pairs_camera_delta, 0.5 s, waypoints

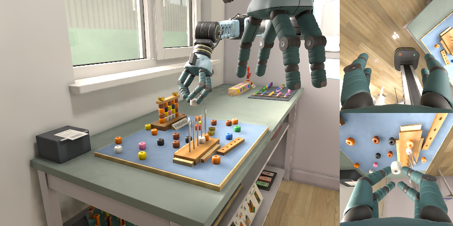R 66 -49 808, -25 96 -13, 80 13 -58, 17, tips 19 -16 130, 19 17 131, -19 11 129, -19 -11 129. L 155 -59 385, 4 97 26, -23 -24 94, 112, tips 19 66 131, 19 -66 131, -19 -66 131, -19 66 131. Base. Camera 337, -4 -97 -26

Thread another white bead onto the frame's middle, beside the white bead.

R: position x=+7 y=+24 z=-70 rotation rx=-0.8 ry=-4.1 rz=-1.3 grip=-14 thumb thumb_x=+0 thumb_y=+5 thumb_z=-1 index index_x=+0 index_y=-9 index_z=-3 middle middle_x=+0 middle_y=+0 middle_z=+0 ring ring_x=+0 ring_y=+0 ring_z=+0 | L: position x=+0 y=+0 z=+0 rotation rx=+0.1 ry=+0.0 rz=+0.0 | base forward=+0 left=+0 turn_left=+0.0
